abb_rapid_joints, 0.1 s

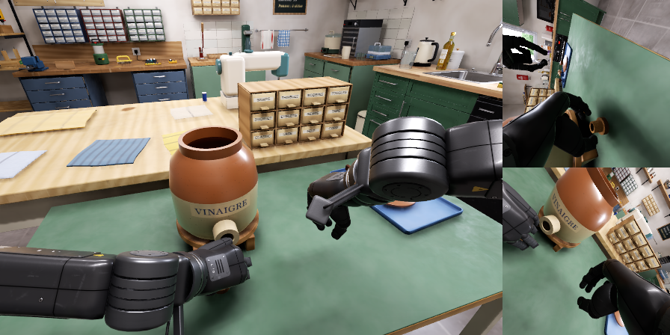R joints 144 36 -122 113 -96 54 -133, 527 -117 151, 10 -18 -98, 87 49 0, 14, tips 15 32 124, 23 61 125, 6 61 126, -10 40 66, -22 39 60. L joints 106 44 -100 130 41 -62 24, 491 83 50, 54 24 -81, -41 91 0, 38, tips 15 -20 124, 24 -74 125, 7 -74 125, -10 -40 66, -22 -39 59. Torso joints 166. Base. Camera 186 5 470, 86 5 -50, 5 -100 -1
T_ROB_R: MoveAbsJ [143.6,35.8,-121.7,113.0,-96.1,53.8,-133.3], vmax, fine, tool0;
T_ROB_R: g_MoveTo 13.9;
T_ROB_R: Set_thumb [14.5,32.2,124.2];
T_ROB_R: Set_index [23.4,61.0,125.1];
T_ROB_R: Set_middle [6.1,61.1,125.7];
T_ROB_R: Set_ring [-9.6,40.1,66.3];
T_ROB_R: Set_little [-21.7,39.2,59.7];
T_ROB_L: MoveAbsJ [106.3,43.5,-99.7,130.3,41.1,-61.9,24.1], vmax, fine, tool0;
T_ROB_L: g_MoveTo 38.4;
T_ROB_L: Set_thumb [15.2,-20.5,124.1];
T_ROB_L: Set_index [24.1,-73.9,125.0];
T_ROB_L: Set_middle [6.7,-73.9,125.2];
T_ROB_L: Set_ring [-10.2,-39.8,65.9];
T_ROB_L: Set_little [-21.6,-38.8,59.4];
Set_torso [166.1];
Set_base [0.0,0.0,0.0];

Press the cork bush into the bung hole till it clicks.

T_ROB_R: MoveAbsJ [143.9,35.9,-121.5,113.1,-95.8,54.0,-133.4], vmax, fine, tool0;
T_ROB_R: g_MoveTo 14.3;
T_ROB_R: Set_thumb [15.2,32.3,124.4];
T_ROB_R: Set_index [23.4,61.1,125.2];
T_ROB_R: Set_middle [6.1,60.9,125.6];
T_ROB_R: Set_ring [-9.7,40.1,66.4];
T_ROB_R: Set_little [-21.5,39.5,58.9];
T_ROB_L: MoveAbsJ [105.9,43.5,-101.7,128.8,39.2,-59.8,24.5], vmax, fine, tool0;
T_ROB_L: g_MoveTo 38.0;
T_ROB_L: Set_thumb [15.4,-20.5,124.1];
T_ROB_L: Set_index [23.8,-74.3,125.0];
T_ROB_L: Set_middle [6.7,-73.8,125.2];
T_ROB_L: Set_ring [-10.2,-39.8,65.8];
T_ROB_L: Set_little [-21.5,-39.3,59.3];
Set_torso [164.7];
Set_base [0.0,0.1,0.0];
